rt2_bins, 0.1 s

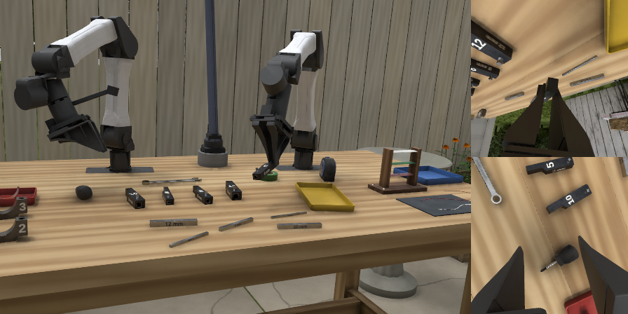R 288 -352 118, 25 42 -87, 97 -10 23, 75. L 397 67 104, 43 -29 -85, 71 69 13, 12. Camera 1465 -336 360, -94 27 -21, 26 96 5

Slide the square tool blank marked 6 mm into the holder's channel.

0 145 142 125 112 133 151 0 128 127 132 128 128 102 249
